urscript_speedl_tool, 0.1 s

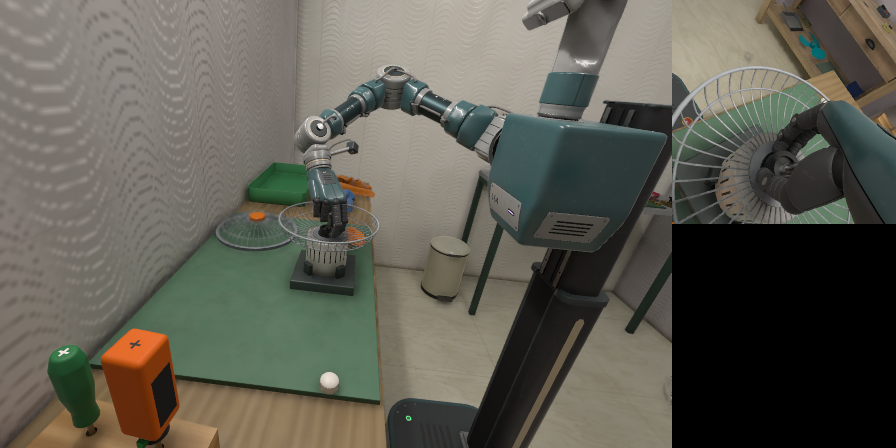R 16 319 676, 2 100 0, 42 -1 -91, 24, tips 28 30 122, 24 65 124, 5 72 125, -10 43 56, -22 42 51. Base. Camera 464, 3 42 91, 100 -8 0

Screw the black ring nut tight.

speedl(in_tool([-0.001, 0.005, 0.000, 0.00, 0.00, 0.00]), a=5)
rq_move(255)
set_thumb([-0.034, -0.021, 0.013])
set_index([0.000, 0.000, 0.000])
set_middle([0.000, -0.030, -0.016])
set_ring([0.000, 0.000, 0.000])
set_little([0.000, 0.000, 0.000])
set_base([0.000, 0.000, 0.00])
